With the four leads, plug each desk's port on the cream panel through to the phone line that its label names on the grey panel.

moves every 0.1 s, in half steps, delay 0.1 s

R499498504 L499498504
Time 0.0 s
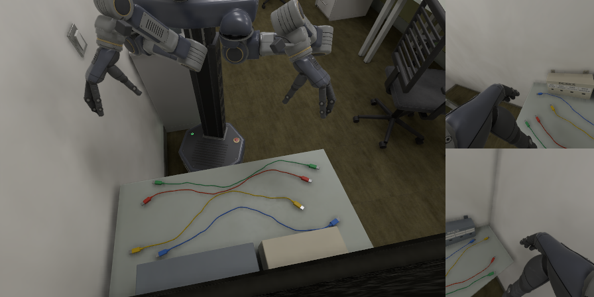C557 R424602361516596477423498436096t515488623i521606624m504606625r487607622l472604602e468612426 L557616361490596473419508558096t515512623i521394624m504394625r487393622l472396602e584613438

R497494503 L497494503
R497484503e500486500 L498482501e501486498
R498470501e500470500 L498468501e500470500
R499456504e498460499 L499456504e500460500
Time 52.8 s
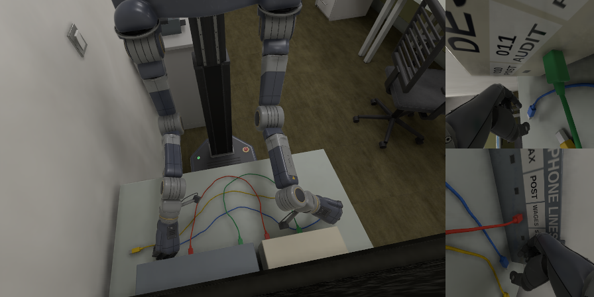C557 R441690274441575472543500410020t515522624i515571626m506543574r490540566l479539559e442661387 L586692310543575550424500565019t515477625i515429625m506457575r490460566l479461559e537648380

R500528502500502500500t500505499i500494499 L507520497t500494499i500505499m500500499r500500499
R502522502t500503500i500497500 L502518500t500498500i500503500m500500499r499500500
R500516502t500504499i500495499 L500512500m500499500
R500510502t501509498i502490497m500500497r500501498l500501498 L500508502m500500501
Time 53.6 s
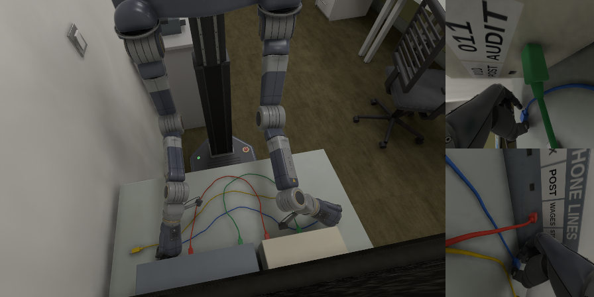C557 R440698274440575472542500409010t515529624i516565625m506543574r490540566l479539559e442661387 L588698308546575548428500569015t515474625i515432625m506457575r490460566l479461559e538649380

Rt500505500i500496500 Lt500494500i501506500
Rt500505500i500496500 Lt500494500i501506500
Rt501505500 Lt500495500i501506500
Ri501495500 Lt500499500i500502500
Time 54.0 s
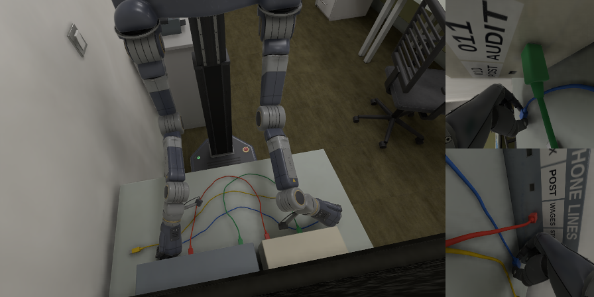C557 R440698274440575472542500409005t514533624i515562625m506543574r490540566l478539560e442661387 L588698308545575548428500569005t515468625i516439626m506457575r490460566l479461559e538649380

Rt501504499i501496499l500500499 Lt501493497i501507497m500500499r500499499
Rt501510496i502490496m500500497r500500497l500500498 Lt501486495i502513495m500500497r500500497l500500497
Rt502516494i503484494l501500497 Lt502482493i503517493
Rt501511496i502489496m500500497r500500497 Lm500500497r500500497
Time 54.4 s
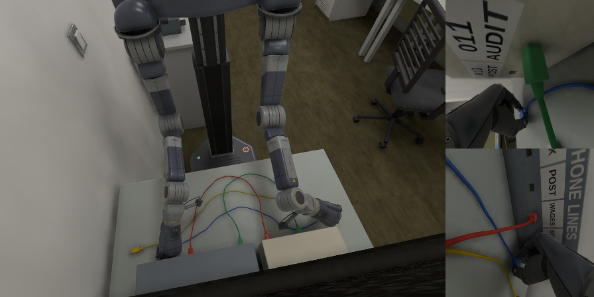C557 R440698274440575472542499409003t515534625i516561626m506543574r490540566l478539559e442661387 L588698308545575548428500569003t515467625i516441625m506457574r490460565l479461559e538649380

Rt501508497i501491497m500500497r500500497l501501497 Lm500500497r500500497l501499498
R500500502t501510497i501489496m500500497 Lm500500497l501499498
Rt500506498i500494498m500500497r500500497l500500498 Lm500500497r500500497l501499498
Rm500500497r500500497l500500498 Lm500500497r500499497l500500498
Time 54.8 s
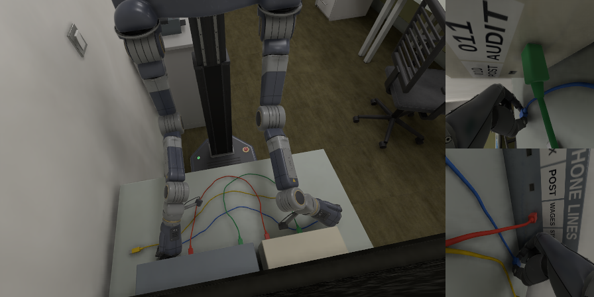C557 R440698274440575472542499409002t515535624i516560625m506544569r491540561l479540555e442661387 L588698308545575548428500569002t515465624i517441625m506456569r490460561l479460555e538649380

Rt501506498m500500497l500500498
Rm500500497r499501498l500501498 Lt502484495m500500497r500499498l500500498
R500494502 L500492502
R499488504 L500482502500502500500
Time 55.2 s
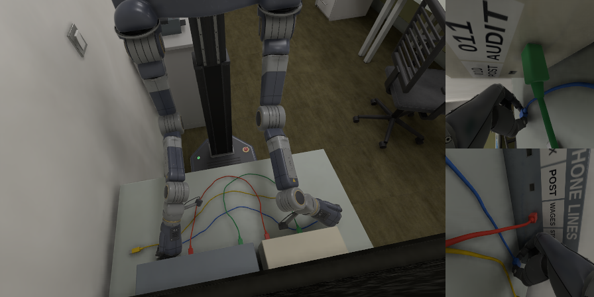C557 R440698274440575472542500409003t515534624i516560625m507544565r490540558l479540553e442661387 L588698308545575548428500569002t515465624i517441625m507456566r490459558l478460553e538649380

R499478508m500501499r500501499l500501499 L499472504500504500500m500499498r500499499l500499499
R498472510 L497464504500510500500
R502466512500496500500 L493462503498518500500
R506464515500490500500 L491462503498524500500t503483494r500499499
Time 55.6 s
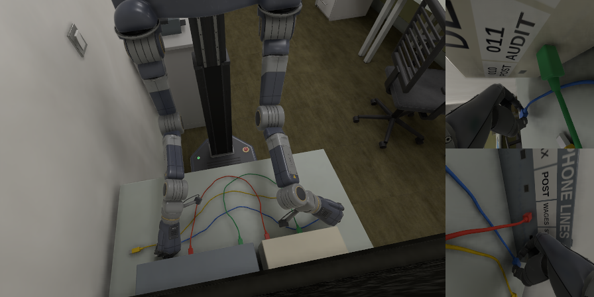C557 R440694275440575472542500409003t515534624i516560625m507545564r490541557l478542552e441662388 L588693308547575546430500572002t515466624i517441625m507455563r490458557l478459552e538650382

R509466518500486498500 L491466505500530500500
R511468518500482498500 L491472505500534500500
R513470518500478500500 L489474504498536500500
R515472519500476500500 L489474502498536500500
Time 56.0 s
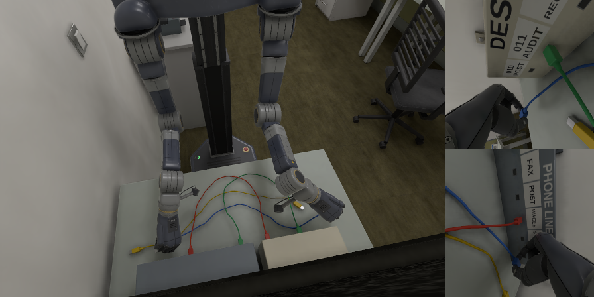C557 R442687278444576466551499414003t515534624i516560625m507545564r490542557l478542552e440663391 L586686308556576534448501585002t516466624i517441625m507455563r490458556l478458551e537656391

R515470517498476500500 L491476503500536500500
R515472517498478498500 L491476505500536500500
R515472519500478498500 L491474505498536502500
R515472519500476500500 L491476505498536502500
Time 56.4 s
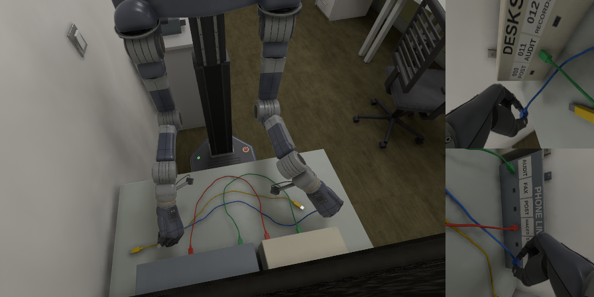C557 R446681282452576456565498424003t515534624i516560625m507545564r490542557l478542552e439663395 L584680308563576517473501596002t516466624i517441625m507455563r490458556l478458551e538660399

R517476517500476500500 L493478505498538500500
R518480515500476498500 L491480503498538500500
R520486512500476498500 L491486503500536500500
R525494508500478500500 L489492502500536500500
